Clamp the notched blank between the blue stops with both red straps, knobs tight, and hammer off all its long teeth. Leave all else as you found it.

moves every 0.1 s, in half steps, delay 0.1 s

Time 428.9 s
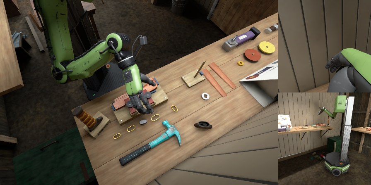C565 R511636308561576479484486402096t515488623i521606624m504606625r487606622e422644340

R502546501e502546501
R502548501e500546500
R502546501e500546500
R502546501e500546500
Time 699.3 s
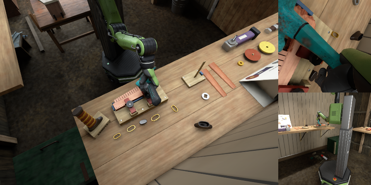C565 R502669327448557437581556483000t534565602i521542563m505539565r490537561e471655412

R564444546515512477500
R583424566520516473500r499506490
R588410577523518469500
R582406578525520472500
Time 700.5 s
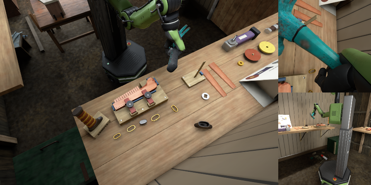C565 R528641354459584465590533473000t534565602i520541563m506539564r490537559e490636416

R290708314446440578500
R332634376461456562500i500506495
R501494504501494502500m499511499r500505487
R499500496496496501500r499506489 B500500499
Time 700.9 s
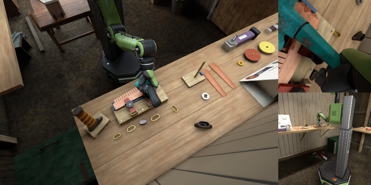C565 R502669326448556435581557484000t534565602i520542563m506539565r490537561e470655412

Ri501505495
R497498495498496499500r499506489
hold
hold
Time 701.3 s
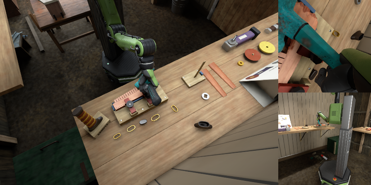C565 R501669326448555435581556483000t534565602i521542563m505539565r490537561e469656412

R568454553513502483500m500510498
R631406613529508467500r500506488
R660362659536512461500
R639358666537512467500
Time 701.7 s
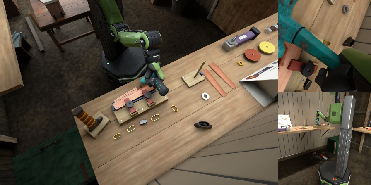C565 R513662336453566441586548484000t534565602i521542564m506539564r490537558e478653414

R587402611527508479500i499505494r499506491
R523472528510500493500
R434572414481488515500m499511500
R360642330454476536500r499506492
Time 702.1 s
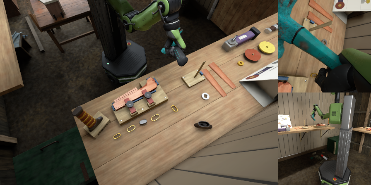C565 R530646356460578452591538486000t534565602i521542563m506539563r490537558e487647417

R308650310441470553500
R288612327438466561500
R381542415
R501496496496496499500r499506487 B500500499
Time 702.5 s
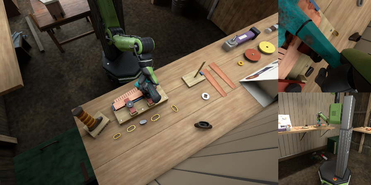C565 R502667328451549428581556483000t534565602i520542564m505539565r490537562e467660413

R491502487r499505489
Rr499505488
R497502495m500510498
R498502493i500504494
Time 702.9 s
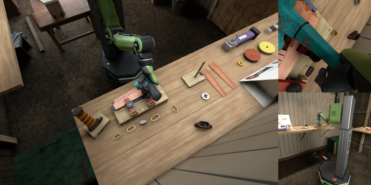C565 R501667327450549429582555481000t534565602i520542563m505539565r490537562e466661413

R502498499499492502500r500505487
R555468541515500486500
R618426595534510468500
R657382646547514462500r500506490
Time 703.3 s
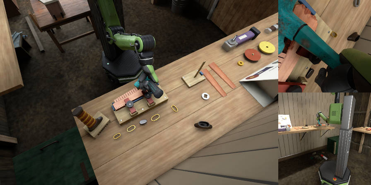C565 R507664332452557433585550483000t534565602i521542563m505539564r490536558e475656415

R653360668549514466500
R601396619535508479500r499506491
R532460541515502492500
R441564424483490514500i500505494
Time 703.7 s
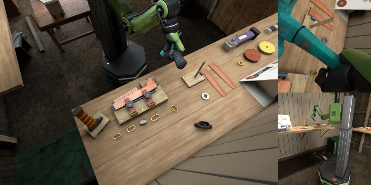C565 R532644359461579454592538487000t534565602i521541563m505539564r490536558e491643419

R366640333454478535500m500511500r499507492
R310652309441470551500
R289614325438466561500
R366550402459476540500
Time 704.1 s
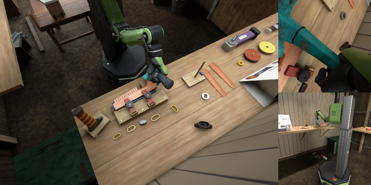C565 R502668327452548426581556484000t534565602i521542563m506539564r490537561e466661414

R502494499496496499500r500505488
R493502489i500505494r500506490
hold
R495502494
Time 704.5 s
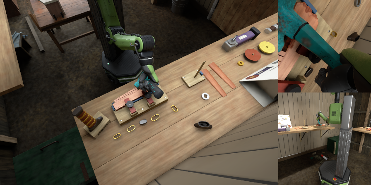C565 R502667328451549428582555482000t534565602i521542563m506539565r490537561e466661414

Rr499506489
R502498499499494502500
R555468541517500486500
R618428595536510469500
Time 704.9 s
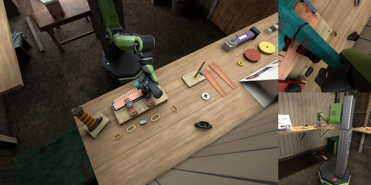C565 R502667329451550429582555482000t534565602i521542563m506539565r490537560e469660414

R655382646547514462500r499506490
R650362663549514466500
R597398616535508479500r499506491
R532462539515502492500
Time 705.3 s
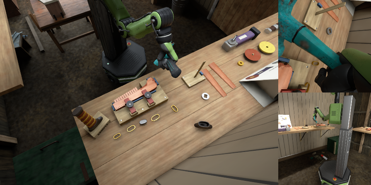C565 R527649353459576449591540487000t534565602i521542563m506539564r490537558e488647418

R443564425483490514500
R366640333456478535500
R308652308441470553500
R287614325438466561500m499511499
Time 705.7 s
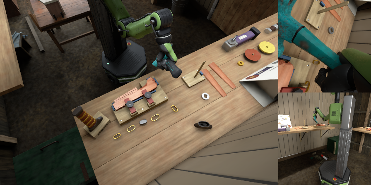C565 R513663337454560435585551486000t534565602i521542563m506539564r490537558e471659414

R364550402459476540500
R502494499496496499500r500505488
R491504489r500506490
R490502491r500506489
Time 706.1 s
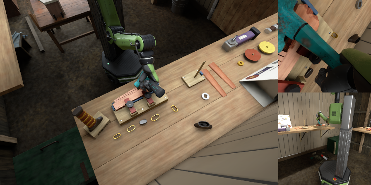C565 R502667328451548427581556482000t534565602i521542563m505539565r490537561e466661414

R495502494
Ri499504494
R502498499499494502500
R553468541517502486500
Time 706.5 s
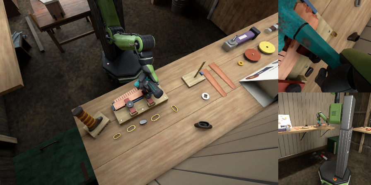C565 R502667328451549428581555482000t534565602i520542563m505539565r490537561e467661414

R616428595536510469500m500510498
R655384646547516462500
R650364663549516466500
R598398614535510479500i500505494r499506491
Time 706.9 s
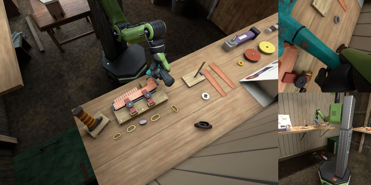C565 R524653349458573446590542486000t534565602i520541563m505539564r490537558e488647418

R532462539515502492500
R441564424483490514500
R366640333456478535500
R309652306441470551500
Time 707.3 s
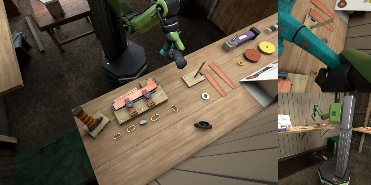C565 R523653348457571444589544487000t534565602i520541563m505539564r490537558e480653416

R287614325436466560500m500511500r499507492
R364550402459476540500
R501494498496496499500r499505488
Rr499506490
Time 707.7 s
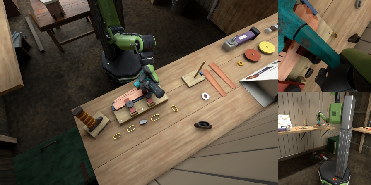C565 R502667328451548427581556483000t534565602i520542563m506539565r490537561e467661414

R490502491
R495502494r500506489
hold
R502500499499494502500m499510498
